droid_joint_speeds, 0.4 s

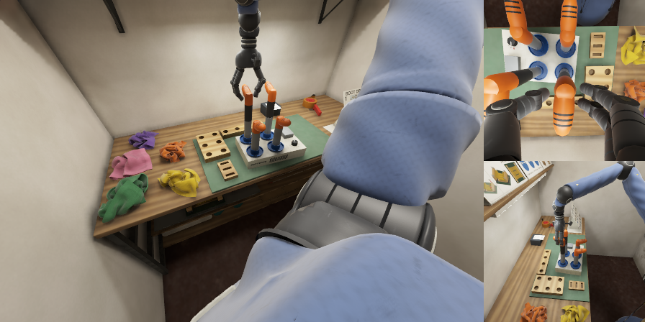R joints -13 131 6 103 -71 39 53, 613 -627 330, -4 3 -100, 45 89 1, 53, tips 0 -39 176, 15 37 178, -15 36 178. Torso joints 610. Base. Head -46 44. Camera 111 -67 629, 50 -51 -70, -72 -70 0

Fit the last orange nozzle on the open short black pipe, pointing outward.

[0.09, 0.13, 0.00, -0.10, -0.12, 0.18, -0.13, 0.38, 0.000, -0.046, 0.000, 0.000, 0.046, 0.001, 0.000, 0.048, 0.003, 0.000, 0.000, 0.000, 0.000, 0.00, 0.00]
